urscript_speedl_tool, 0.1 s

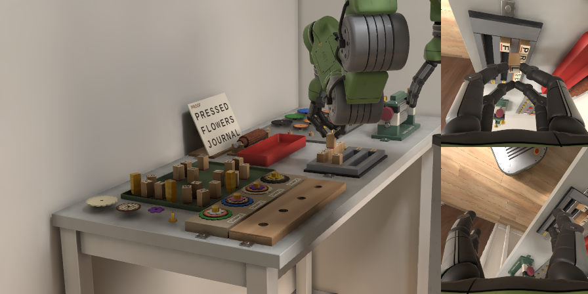R 515 321 1711, 0 100 0, -100 0 5, 126, tips 18 -74 147, 18 74 147, -18 74 147, -18 -74 147. L 265 398 1778, 13 94 31, -92 0 39, 15, tips 18 15 146, 18 -17 146, -18 -4 146, -18 7 146. Base. Camera 497, -1 24 97, 100 3 0

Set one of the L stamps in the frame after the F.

speedl(in_tool([0.000, 0.000, 0.000, 0.00, 0.00, 0.00]), a=5) # right
rq_move(0) # right
set_thumb([0.000, 0.000, 0.000]) # right
set_index([0.000, 0.000, 0.000]) # right
set_middle([0.000, 0.000, 0.000]) # right
set_ring([0.000, 0.000, 0.000]) # right
speedl(in_tool([-0.002, -0.035, 0.021, 0.08, 0.07, 0.10]), a=5) # left
rq_move(254) # left
set_thumb([0.000, 0.000, 0.000]) # left
set_index([0.000, 0.000, 0.000]) # left
set_middle([0.000, 0.000, 0.000]) # left
set_ring([0.000, 0.000, 0.000]) # left
set_base([0.000, 0.000, 0.00])
